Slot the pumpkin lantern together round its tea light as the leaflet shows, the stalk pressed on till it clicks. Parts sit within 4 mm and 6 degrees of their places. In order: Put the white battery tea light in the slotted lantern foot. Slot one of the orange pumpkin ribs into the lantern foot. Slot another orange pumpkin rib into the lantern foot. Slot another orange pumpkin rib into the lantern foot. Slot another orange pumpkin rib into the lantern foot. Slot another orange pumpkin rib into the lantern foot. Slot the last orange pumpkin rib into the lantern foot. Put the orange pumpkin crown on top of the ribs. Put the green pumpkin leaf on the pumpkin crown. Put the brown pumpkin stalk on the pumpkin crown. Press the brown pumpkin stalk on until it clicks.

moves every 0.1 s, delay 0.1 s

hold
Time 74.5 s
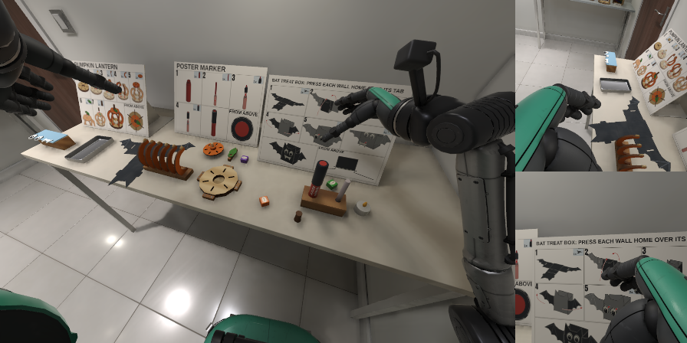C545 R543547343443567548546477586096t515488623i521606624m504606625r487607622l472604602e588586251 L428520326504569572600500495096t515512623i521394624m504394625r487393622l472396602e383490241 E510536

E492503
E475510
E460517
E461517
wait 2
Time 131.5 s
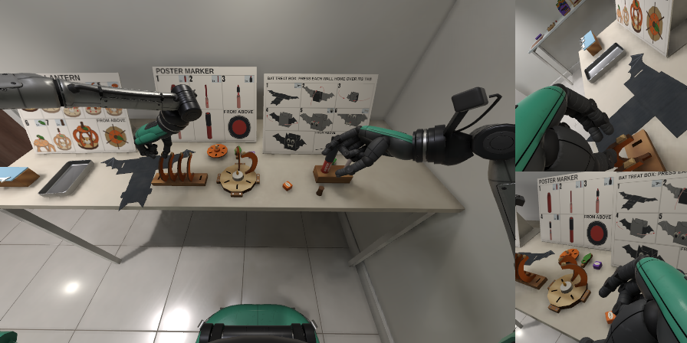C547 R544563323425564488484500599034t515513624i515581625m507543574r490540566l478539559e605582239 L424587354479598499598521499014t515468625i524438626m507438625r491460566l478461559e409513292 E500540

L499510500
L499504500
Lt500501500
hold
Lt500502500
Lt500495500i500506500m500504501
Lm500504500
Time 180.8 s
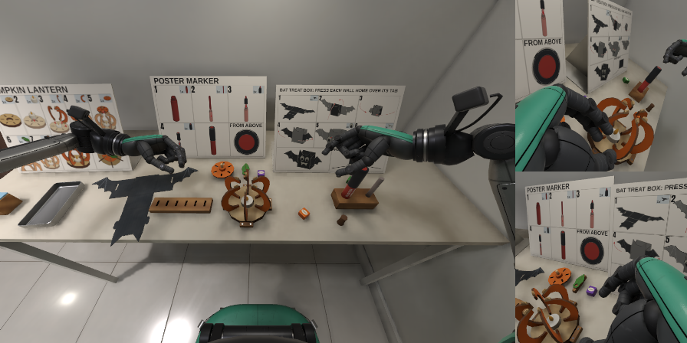C547 R544563323425564487484500599034t515513624i515581625m507543574r490540566l478539559e605582238 L446577332570540441435500424015t515468624i524438625m507438625r490460566l478461560e381536265 E500540

hold
R493501504500499499500t500503500i500497500
R484504512501498498500t500508500i500492500
R473508520501497498500t500512500i500488500
R465510526501496497500t500503500i500497500
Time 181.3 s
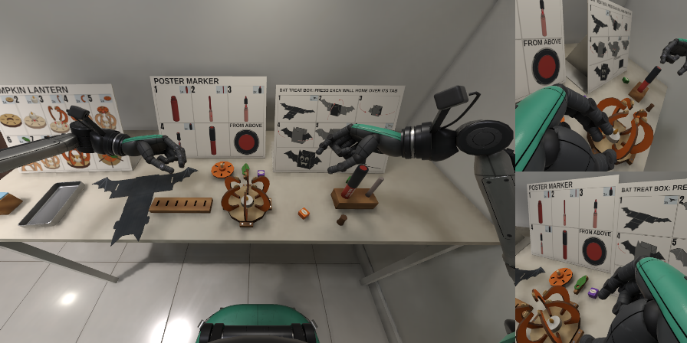C547 R537565327426566486481500598023t515520624i515573626m507543574r490540566l478539559e604581245 L446577332570540441435500424015t515468624i524438625m507438625r490460566l478461560e381536265 E500540

R459512530502495496500t501507499i501493499m500500498r500500498l501500498
R456513532502495495500t500502500i500497500m500500501r499500500l501500500
R454515533502495495500t500503500r500500501
R454516533503495496500i500498500m500500501r500500501
R454518533503495496500t500506499i501493499m500500498r500500499l500500499
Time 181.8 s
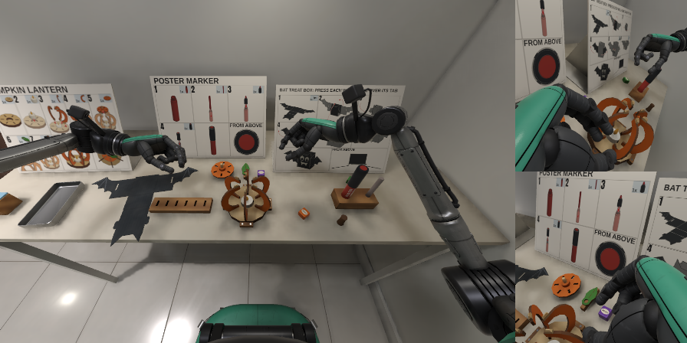C547 R515572344434572480470499595016t515525624i515568625m507543574r490540566l479539559e592580266 L446577332570540441435500424015t515468624i524438625m507438625r490460566l478461560e381536265 E500540

R454519533503495495500t500501500i500499500m499500500r500501500l500499500
R455521532503495495500r500500501
R456522532503495496500i499504500r500500501l500500501
R456523532503494496500
R456524530503494496500e462485525
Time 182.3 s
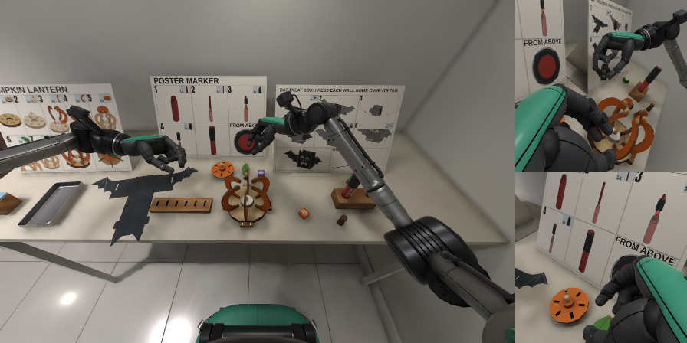C547 R492584361442578476459498591014t515526624i515568625m506543574r490540566l479539560e573576283 L446577332570540441435500424015t515468624i524438625m507438625r490460566l478461560e381536265 E500540

R459527522504495496500e469485519
R465529513504496496500e474491511
R475526503e481499503
R484520497501500499500
R493511497
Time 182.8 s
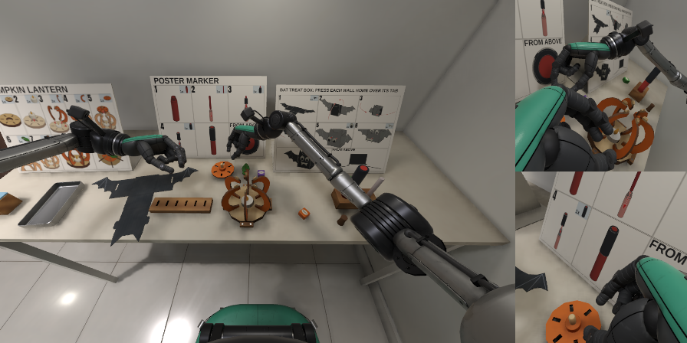C547 R476597367448582475453497588015t515526624i515568625m506543574r490540566l479539560e560572288 L446577332570540441435500424015t515468624i524438625m507438625r490460566l478461560e381536265 E500540

hold
hold
hold
R494505498
R488510496
R486513495
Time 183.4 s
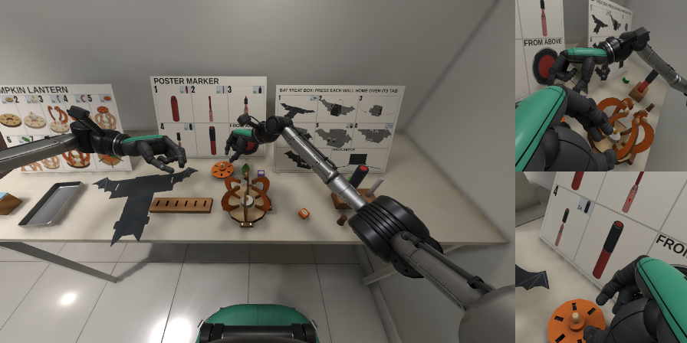C547 R474600366448582476454497589015t515526624i515568625m506543574r490540566l479539560e558573288 L446577332570540441435500424015t515468624i524438625m507438625r490460566l478461560e381536265 E500540

R487514495
R489514495
R492513496
R495507498
hold
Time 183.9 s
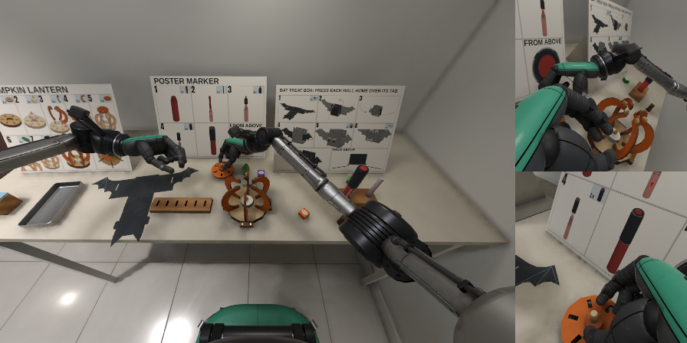C547 R468607364448582476454497589015t515526624i515568625m506543574r490540566l479539560e555575286 L446577332570540441435500424015t515468624i524438625m507438625r490460566l478461560e381536265 E500540

R500500499
hold
Rt500503500i500499500
Rt500505500i500496500
Rt500505500
Rt500504500i500496500
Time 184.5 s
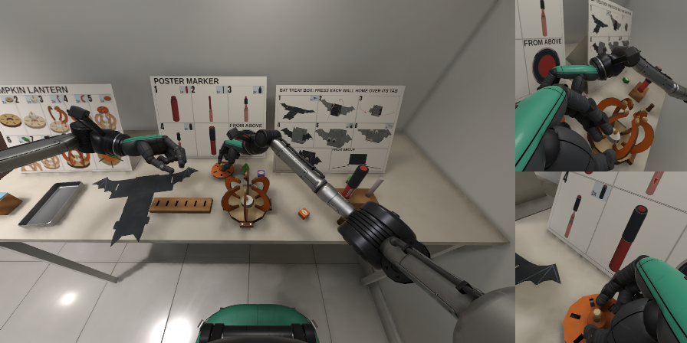C547 R468607364448582476454497589010t515529624i515566625m506543574r490540566l479539560e555575286 L446577332570540441435500424015t515468624i524438625m507438625r490460566l478461560e381536265 E500540

Rt500504500i500496500
Rt500504500i500496500
Rt500504500i500496500
Rt499504500i500496500
Rt499504500i500496500
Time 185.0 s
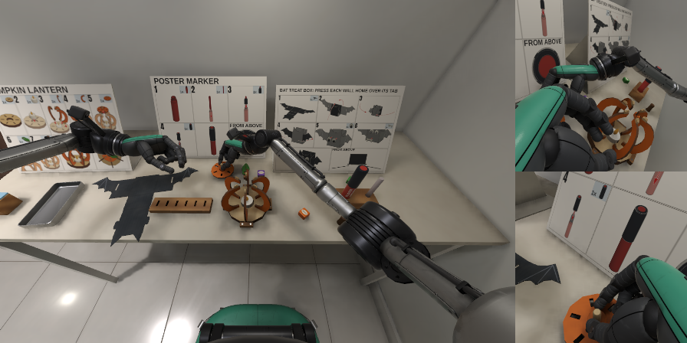C547 R468607364448582476454497589002t515535624i516560625m506543574r490540566l479539560e555575286 L446577332570540441435500424015t515468624i524438625m507438625r490460566l478461560e381536265 E500540

Rt500504500i501496500
Rt500503499i500497499
Rt501508497i501492497m500500498r500500498l500500498
Rt502513495i502487495m501500497r500500497l501500497
Rt502515494i503486494r500500497
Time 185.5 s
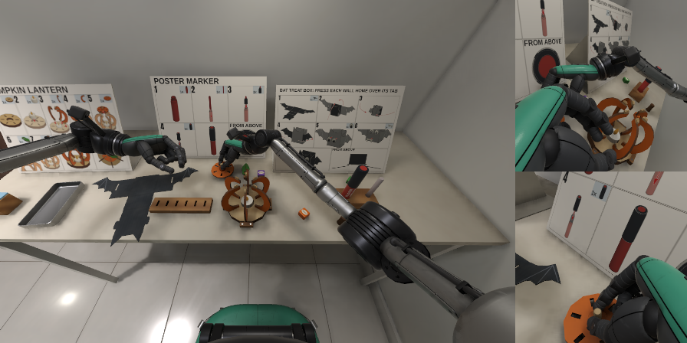C547 R468607364448582476454497589000t515537624i516558625m506544573r490540565l479539558e555575286 L446577332570540441435500424015t515468624i524438625m507438625r490460566l478461560e381536265 E500540

R500500500i503486495m500500497r500500497l501501497
Ri502486495m500500497r500500497
Rt502515495m500500497r500500497l500500498
Rm500500497r500500497l500500498
hold
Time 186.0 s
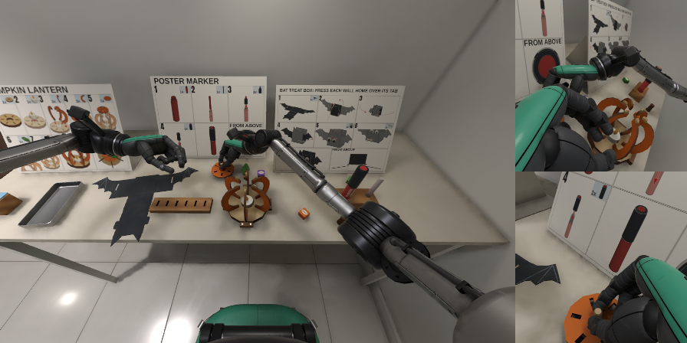C547 R468607364448582476454497589000t515538624i516557625m507544568r490540560l479540554e555575286 L446577332570540441435500424015t515468624i524438625m507438625r490460566l478461560e381536265 E500540

Rm500500497r500501498l501498500
Rm500500498l501499500
Rl501499501
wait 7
R500490500
R501479499
R504466494
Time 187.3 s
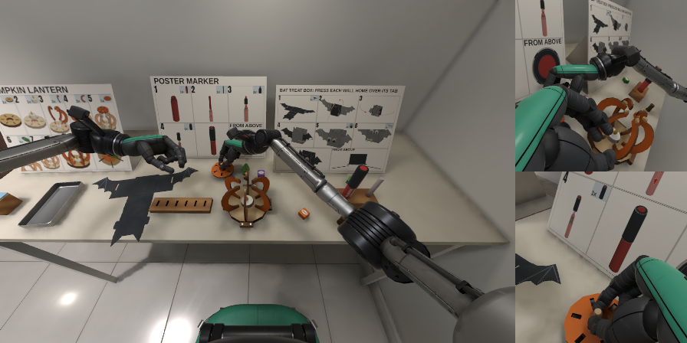C547 R468604364448582476454497589000t515538624i516557625m507544566r490541559l479538554e556574287 L446577332570540441435500424015t515468624i524438625m507438625r490460566l478461560e381536265 E500540

R509458487
R515452478e528497500
R520452470500500500500e535496499
R523453464500500500500
R525457462500500500500
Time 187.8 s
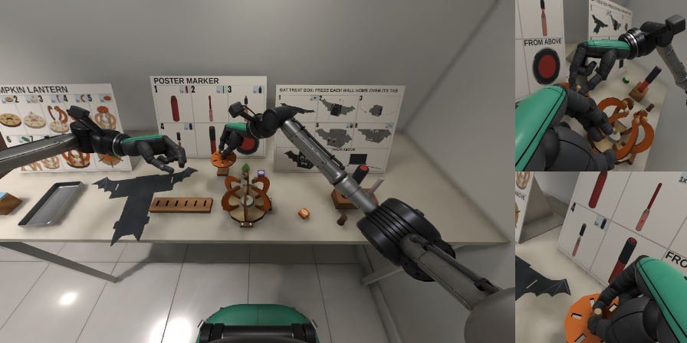C547 R475582353448582477455496589000t515538624i516557625m507544566r490541559l479538554e570573286 L446577332570540441435500424015t515468624i524438625m507438625r490460566l478461560e381536265 E500540

R528467457
R531479453499500500500
R530495454499500500500
R526508461
R516518476
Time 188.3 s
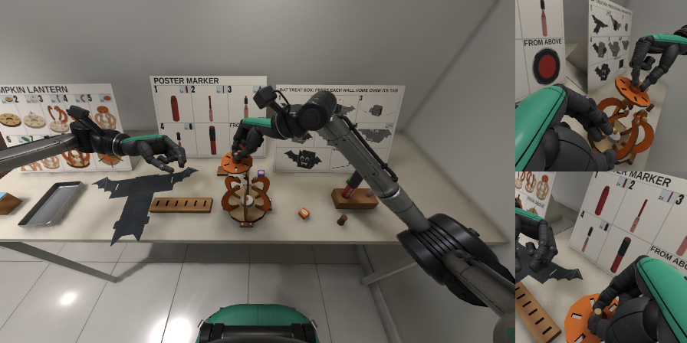C547 R490571331447582479456495590000t515538624i516557625m507544566r490541559l479538554e587577275 L446577332570540441435500424015t515468624i524438625m507438625r490460566l478461560e381536265 E500540

R506521490
R500514498
hold
hold
hold
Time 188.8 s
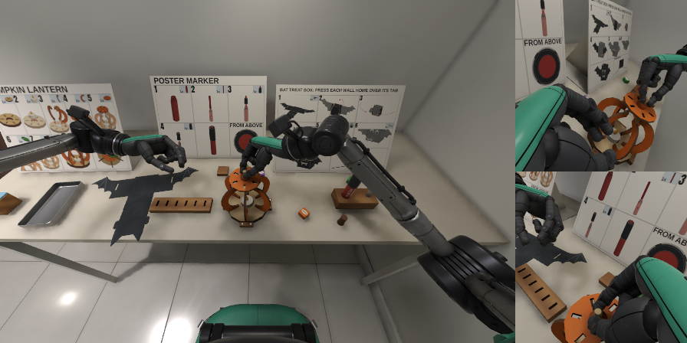C547 R492577327448582477455496589000t515538624i516557625m507544566r490541559l479538554e589579271 L446577332570540441435500424015t515468624i524438625m507438625r490460566l478461560e381536265 E500540

R501503500
R501506501499499499500
R501509501
R500509501
R500510500
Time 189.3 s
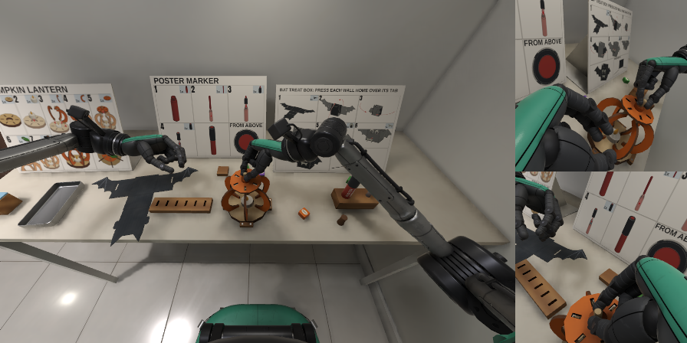C547 R493580327449582476454497589000t515538624i516557625m507544566r490541559l479538554e590579270 L446577332570540441435500424015t515468624i524438625m507438625r490460566l478461560e381536265 E500540

R500509500
hold
R501504499
Rl500499500
R500504500
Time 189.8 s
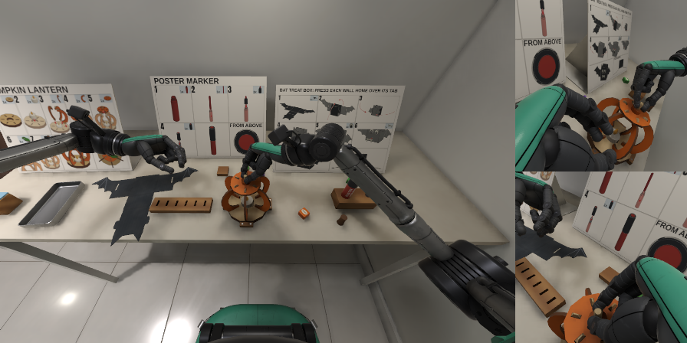C547 R493582327448582477455497589000t515538624i516557625m507544566r490541559l479538554e590580269 L446577332570540441435500424015t515468624i524438625m507438625r490460566l478461560e381536265 E500540

Rt502511496i502490496
Rt500504499i500497499l500501500
Rt500499500i500501500
Ri499502500
Rt500498500i500502500
Rt499498500i499502500
Rt498492500i499506500m500500501r500500501l501500501
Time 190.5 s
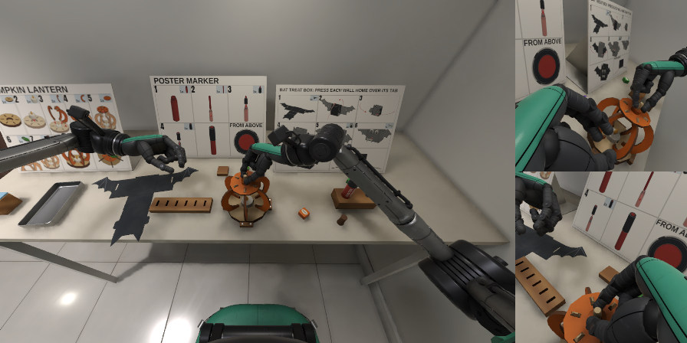C547 R493582327448582476454497589000t516537624i516559625m507544565r490541558l479539554e590580269 L446577332570540441435500424015t515468624i524438625m507438625r490460566l478461560e381536265 E500540

Rt498484500i499513500m500501503r500499504l501500502
Rt498482500i499516500m500500504l500500502
Rt499490500i499511500m500500504r500500504l500500502
Rt501499500i500501500m500500505r499501503l500500502
Rt501503500i500496500m500500505r500500502
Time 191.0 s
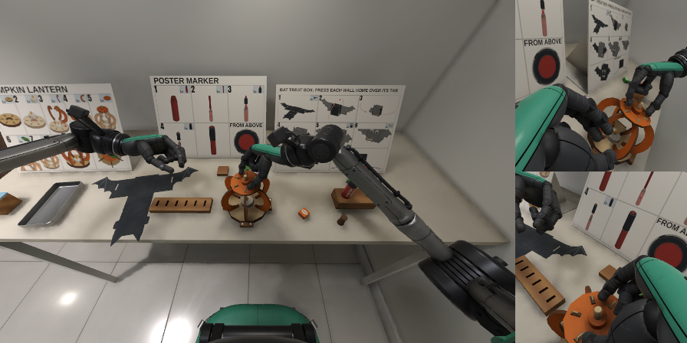C547 R493583327449582476454497589024t514520624i515575625m507544571r490540563l479538557e590580269 L446577332570540441435500424015t515468624i524438625m507438625r490460566l478461560e381536265 E500540

Rr500500502l500500502
Rr500500502
hold
Rl500501501
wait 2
R500498500
R500490500
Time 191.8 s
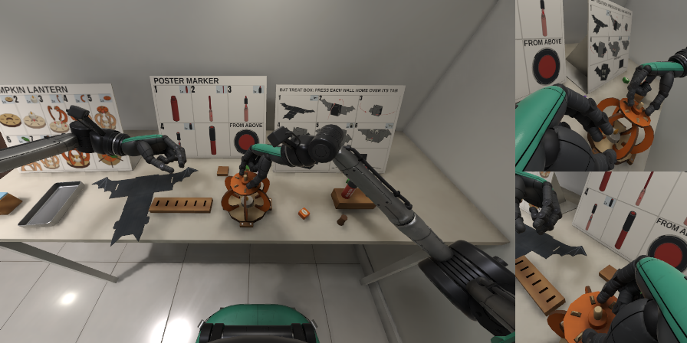C547 R493583327449582476455497589020t515523624i515571625m507544574r490541566l478539560e590580269 L446577332570540441435500424015t515468624i524438625m507438625r490460566l478461560e381536265 E500540

R500482500501499500500
R500478503503492496500
R501480508506484492500
R504491519509478489500
R507505528510476489500
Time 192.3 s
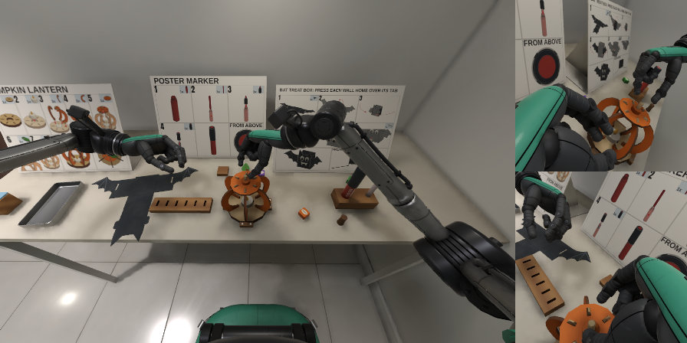C547 R494575331462589474437496578020t515523624i515571625m507544574r490541566l478539560e587573279 L446577332570540441435500424015t515468624i524438625m507438625r490460566l478461560e381536265 E500540

R510514533511475489500
R511519533512475490500
R511521532514476492500
R510523531515476493500
R510525530515475494500
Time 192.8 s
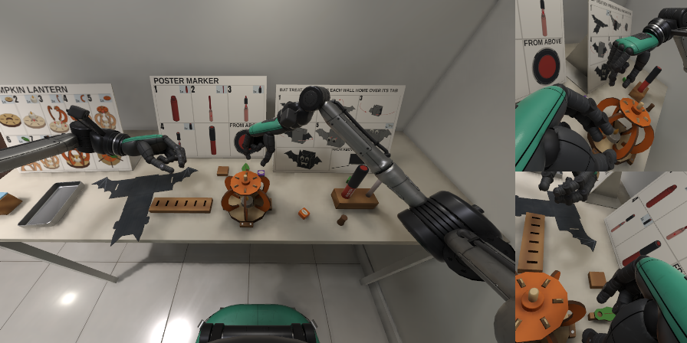C547 R500585348488598484409495541020t515523624i515571625m507544574r490541566l478539560e580566288 L446577332570540441435500424015t515468624i524438625m507438625r490460566l478461560e381536265 E500540

R510526528515475495500
R508529520515477496500
R505529512514479497500
R502527505509486498500
R500522502505494499500
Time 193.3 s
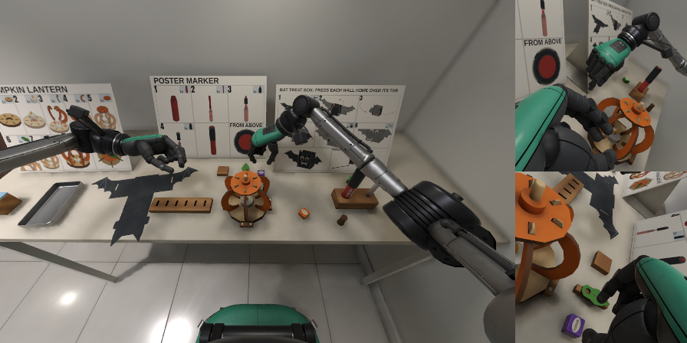C547 R504600358496600504400496503020t515523624i515571625m507544574r490541566l478539560e574565290 L446577332570540441435500424015t515468624i524438625m507438625r490460566l478461560e381536265 E500540

R500513500
hold
R501500500500500500500
hold
hold
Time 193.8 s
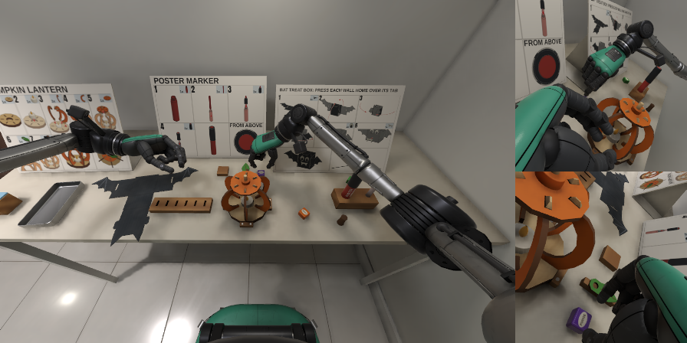C547 R504603359496600505400496501020t515523624i515571625m507544574r490541566l478539560e574567289 L446577332570540441435500424015t515468624i524438625m507438625r490460566l478461560e381536265 E500540

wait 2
R499505499
R499511499
R500515499
R500515500
R500514500
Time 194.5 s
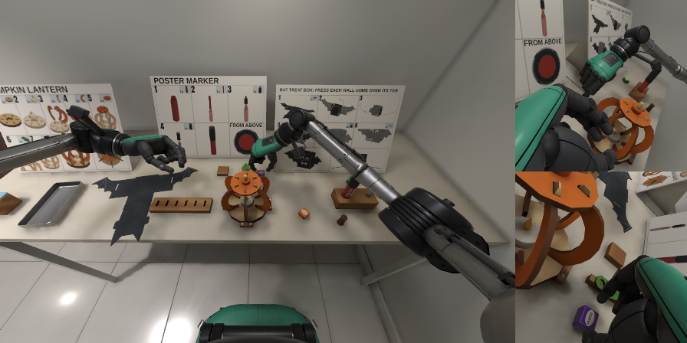C547 R504609359496600505400496501020t515523624i515571625m507544574r490541566l478539560e573568288 L446577332570540441435500424015t515468624i524438625m507438625r490460566l478461560e381536265 E500540

R500512500
R500507500
hold
R500500500
hold
Rt500502500i500499500
Rt500504500i500496500
hold
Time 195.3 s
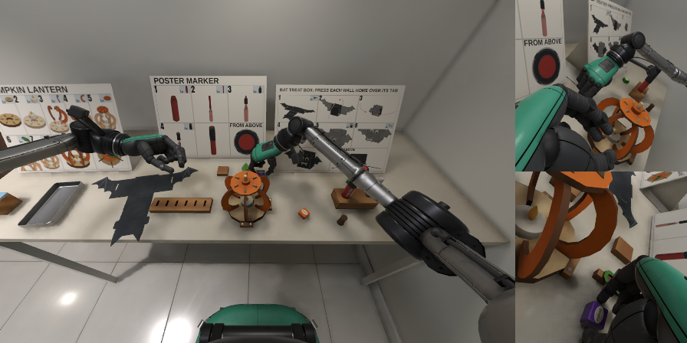C547 R504612359496600505400496501019t515523624i515571625m507544574r490541566l478539560e573569288 L446577332570540441435500424015t515468624i524438625m507438625r490460566l478461560e381536265 E500540

Rt500504500i500496500
Rt500503500i500496500
Rt500503500
Rt500499500i500501500
Rt500504499i501496499m500500499r500500499l501500499
Rt500508498i501492498m500500497r500500497l501500497
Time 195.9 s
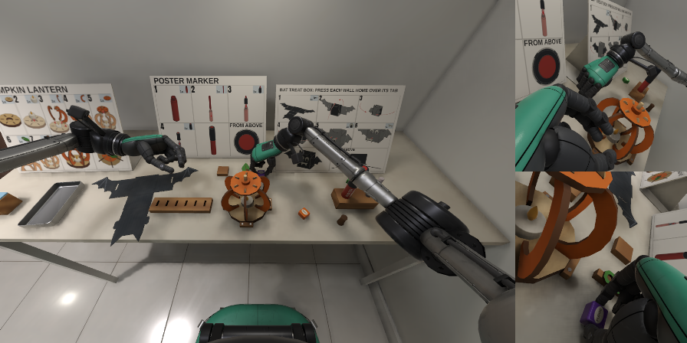C547 R504612359496600505400496501013t515527624i515567625m507544574r490541566l478539560e573569288 L446577332570540441435500424015t515468624i524438625m507438625r490460566l478461560e381536265 E500540

Rt500510497i501489497
Rt501510498m500500497r500500497l501500497
Rt501510498m500500497r500500497l501500498
Rm500500497l500500498
Rm500500497r500500497l500500498
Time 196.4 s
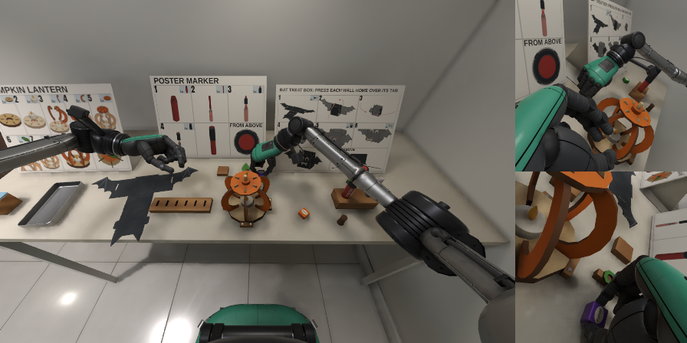C547 R504612359496600505400496502011t515529624i515565625m507544570r490540562l479539556e573569288 L446577332570540441435500424015t515468624i524438625m507438625r490460566l478461560e381536265 E500540

Rm500500497l500500498
R500499499m500500497r500501497l500501498
R503497496
R507495494m500500497r500501498l500501498
R511495492
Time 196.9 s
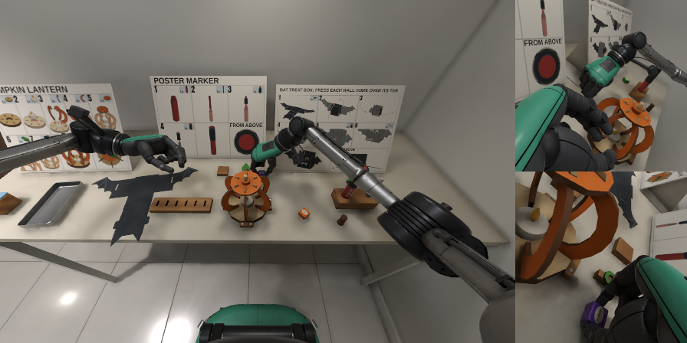C547 R505611357496600506400496501011t515529624i515565625m507544565r490541558l479540552e575570287 L446577332570540441435500424015t515468624i524438625m507438625r490460566l478461560e381536265 E500540

R512498490m500501498r499501498l500501499
R510502491
R507505494
R504504497
hold
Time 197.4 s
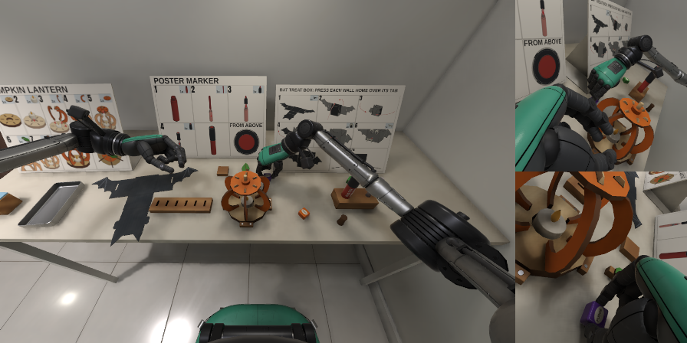C547 R509612354496600506400496502011t515529624i515565625m507545563r490542556l478541551e580572284 L446577332570540441435500424015t515468624i524438625m507438625r490460566l478461560e381536265 E500540

hold
Rt501508498i501493498r500501500
Rt500503500i500498500
Rt500499500i500501500r500499500
Rt500499500i500501500r500499500
Rt500498500i500501500
Rt500498500i500502500
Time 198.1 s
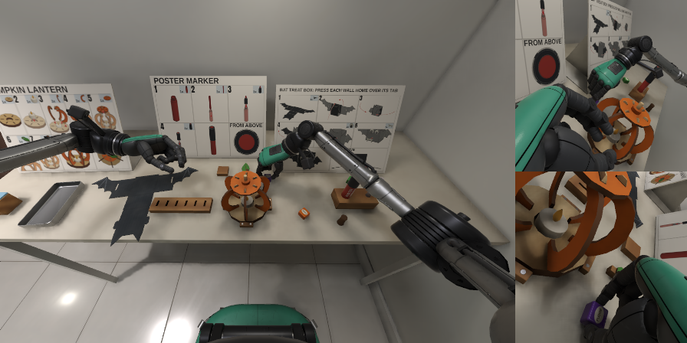C547 R509612354496600505400496502014t515527624i515567625m507545563r490542556l478541551e580572284 L446577332570540441435500424015t515468624i524438625m507438625r490460566l478461560e381536265 E500540

Rt500497500i500503500
Rt500496500m500500502r500500501l500499501
Rm500499505r500499502l500499504
Ri500501500m500500506r500499506l500499503
Ri500501500m499500506r500499504l501498504
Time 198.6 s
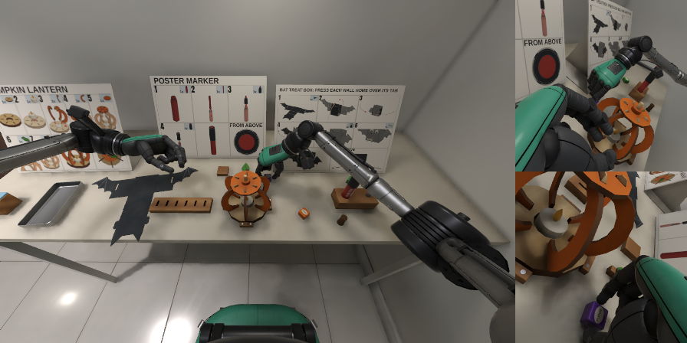C547 R509612354496600505400496502019t515523624i515570625m507544566r490541558l478540554e580572284 L446577332570540441435500424015t515468624i524438625m507438625r490460566l478461560e381536265 E500540

Rm499500506r500500503l501498503
Rm500500502r500500502l501499503
Rm500500502r500500502
R500498500m500500502r500500502l500500502
R500490500m500500502r500500502
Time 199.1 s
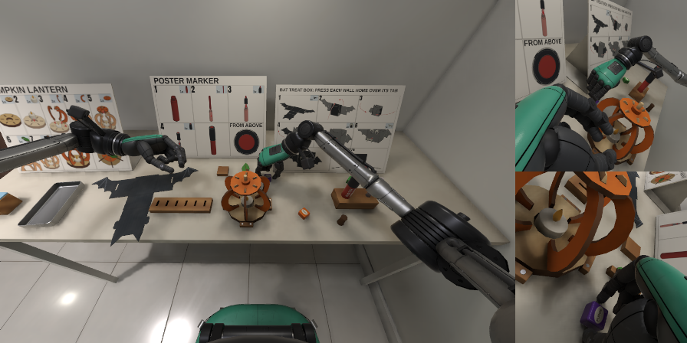C547 R509612354496600505400496502020t515523624i515571625m506544573r490540564l479539558e580571284 L446577332570540441435500424015t515468624i524438625m507438625r490460566l478461560e381536265 E500540

R499479500r500500502
R492469504499500500500m500500501
R482466510498500500500
R468475518497500500500
R459488522497499500500
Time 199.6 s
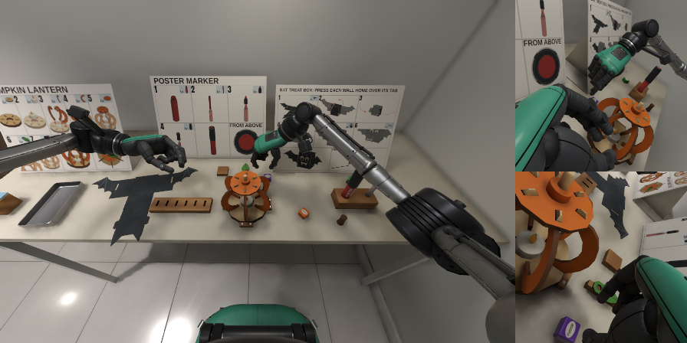C547 R502599358496600503400496502020t515523624i515571625m506544574r490540566l478538559e573565291 L446577332570540441435500424015t515468624i524438625m507438625r490460566l478461560e381536265 E500540

R462496520498499500500
R473499514499500500500
R487500507
hold
hold
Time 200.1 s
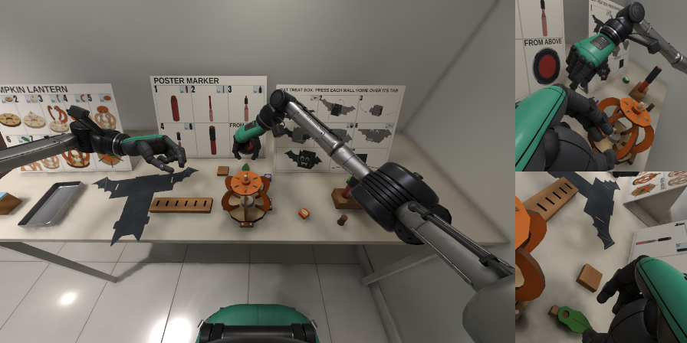C547 R490598364496600500400496501020t515523624i515571625m506544574r490540566l478538559e559559296 L446577332570540441435500424015t515468624i524438625m507438625r490460566l478461560e381536265 E500540

hold
hold
hold
R500499500t500499501i500502501
Rt500491502i500510502
Rt500480501i500520501
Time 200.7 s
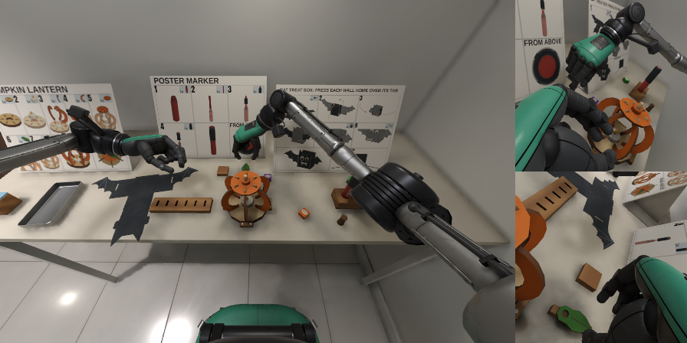C547 R490598364496600501400496501024t515520625i515575626m506544574r490540566l478538559e559559296 L446577332570540441435500424015t515468624i524438625m507438625r490460566l478461560e381536265 E500540

Rt500472499i500528498
Rt500474497i500522497
Ri501514497
hold
hold
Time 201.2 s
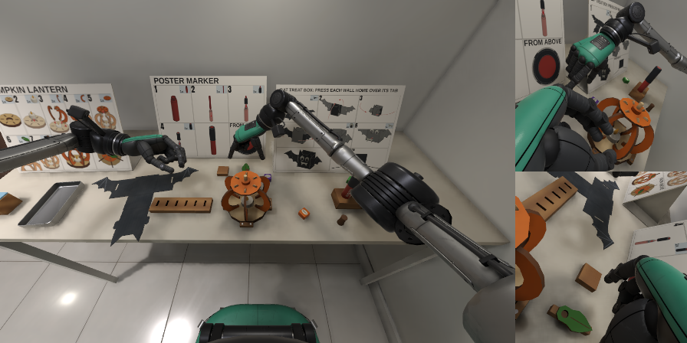C547 R490598364496600501400496501071t515488623i515605624m506544574r490540566l478538559e559559296 L446577332570540441435500424015t515468624i524438625m507438625r490460566l478461560e381536265 E500540

hold
hold
R500502500t500502501i499492502
R500505500t500507502i499486502
R500506500t500511501i499484497
R500505500t500513501i500488494
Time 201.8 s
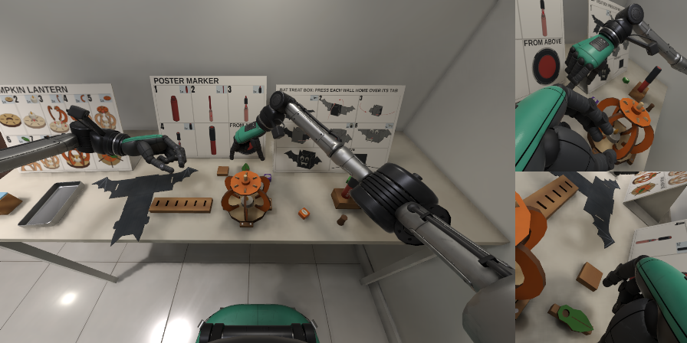C547 R490600364496600501400496501059t514493624i515591625m506544574r490540566l478538559e559559296 L446577332570540441435500424015t515468624i524438625m507438625r490460566l478461560e381536265 E500540

R500505500i501490487
R500506499i502489486
R500506499t500502497i501490489
R501506500t501506492i501492495
R501506500t501510485i500498499
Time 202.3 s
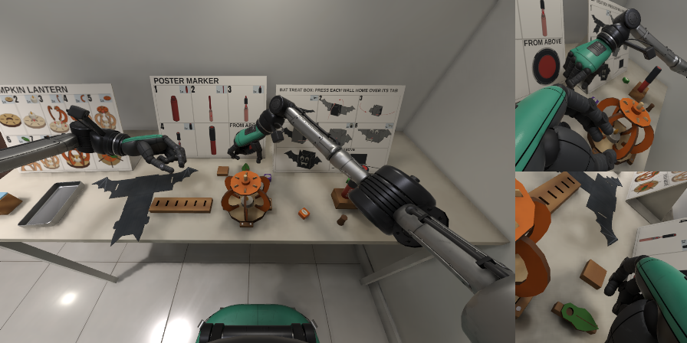C547 R490603364496600500400496501038t515506623i516574608m506544574r490540566l478538559e558560296 L446577332570540441435500424015t515468624i524438625m507438625r490460566l478461560e381536265 E500540

R500506500t500511484i500497500
R500505500t500510489
R500505500t499501500
R500505500t500501500i501496499m500500499r500500499l501501499
R500505500t501502499i500501500m500499500r500500501l501501500
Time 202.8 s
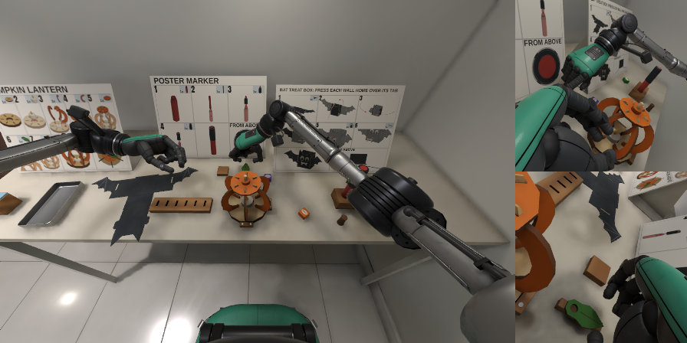C547 R490606364496600501400496501025t515517609i517571607m506544574r490540565l479539559e558561295 L446577332570540441435500424015t515468624i524438625m507438625r490460566l478461560e381536265 E500540

R500506500t501501497i500501500r500500501
R500506499t501502498l500500501
Rt500501499i500499500
Rt500504499i500496499m500501498r500500498l500500499
Rt500501500i499500500m500501500r500500499l500499500
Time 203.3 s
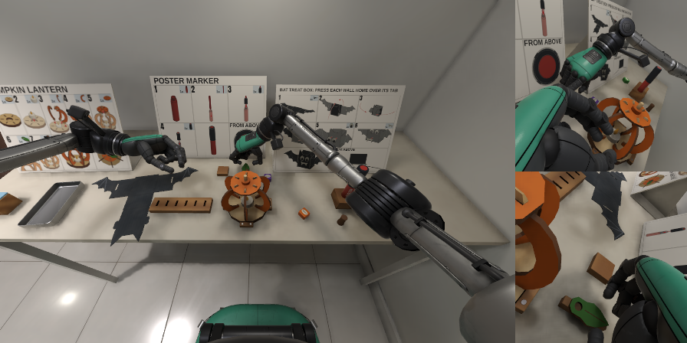C547 R490608364496600501400496501021t516520606i517570607m506543574r490540566l479539559e557562295 L446577332570540441435500424015t515468624i524438625m507438625r490460566l478461560e381536265 E500540

Rt500502500i500499500m500501500l500500499
R500500500i499502501m500500501r500500501l500500501
R498504496i500502500
R496508493
R496512492e504505497
R497513494
